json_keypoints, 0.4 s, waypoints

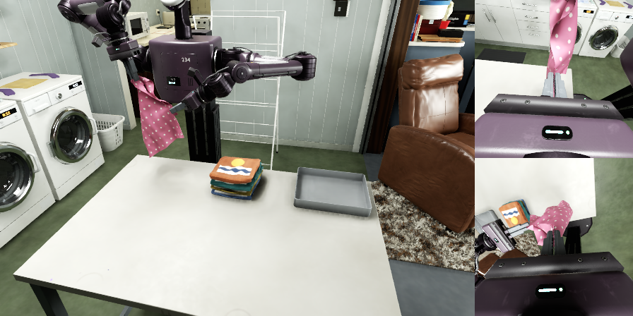R 375 -75 1210, 1 24 -97, -23 -94 -23, 3. L 376 62 1097, 1 -88 -48, -100 0 -1, 2. Base. Camera 1370 522 1513, -84 -19 -51, -21 98 -1
{"right": {"points": [374.3, -104.1, 1326.0, 378.1, -64.7, 1212.2, 372.9, -86.2, 1206.8]}, "left": {"points": [375.5, 167.5, 1154.6, 364.9, 62.5, 1096.5, 387.3, 62.5, 1096.6]}, "base": [0.0, 0.0, 0.000]}

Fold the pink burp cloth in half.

{"right": {"points": [369.4, -113.5, 1321.6, 375.4, -75.0, 1207.4, 364.4, -95.6, 1202.4]}, "left": {"points": [370.5, 175.7, 1173.8, 358.6, 72.9, 1111.8, 383.7, 73.0, 1111.9]}, "base": [0.0, 0.1, 0.000]}
